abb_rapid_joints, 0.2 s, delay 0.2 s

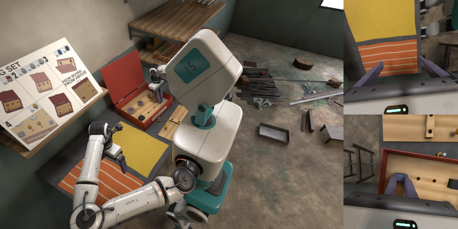R joints 86 49 -98 67 -84 88 -155, 513 -387 50, -16 2 -99, 13 99 0, 23. L joints 111 58 -97 117 -75 95 -31, 390 249 212, 0 0 -100, -100 0 0, 128. Torso joints 373. Base. Camera -41 510 1039, 30 -60 -74, -88 -47 3
T_ROB_R: MoveAbsJ [86.2,49.3,-97.6,67.2,-84.5,87.6,-155.2], vmax, fine, tool0;
T_ROB_R: g_MoveTo 23.5;
T_ROB_L: MoveAbsJ [111.0,58.1,-96.9,117.0,-75.2,95.0,-31.2], vmax, fine, tool0;
T_ROB_L: g_MoveTo 128.0;
Set_torso [373.3];
Set_base [0.0,0.0,0.0];

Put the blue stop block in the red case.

T_ROB_R: MoveAbsJ [85.0,49.0,-97.7,66.5,-84.7,86.4,-155.6], vmax, fine, tool0;
T_ROB_R: g_MoveTo 0.0;
T_ROB_L: MoveAbsJ [110.9,58.0,-96.9,116.8,-75.2,95.0,-31.2], vmax, fine, tool0;
Set_base [-0.1,0.0,0.0];
